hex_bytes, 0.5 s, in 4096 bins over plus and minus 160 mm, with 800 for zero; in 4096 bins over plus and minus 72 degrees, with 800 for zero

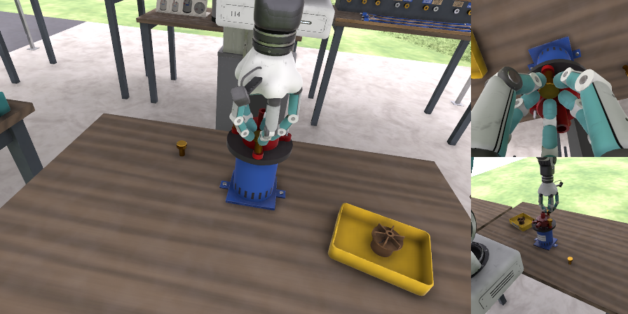R 65 275 444, 2 100 9, -15 -8 98, 24, tips 0 -20 147, 19 -5 148, 11 16 147, -12 17 148, -19 -7 148. Base. Camera 475, 4 60 80, 100 -7 0

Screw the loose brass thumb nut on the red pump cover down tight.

7F78077B97F27F829FCC88007C88018417E08008308348067D183A8007C37E87FB800800800
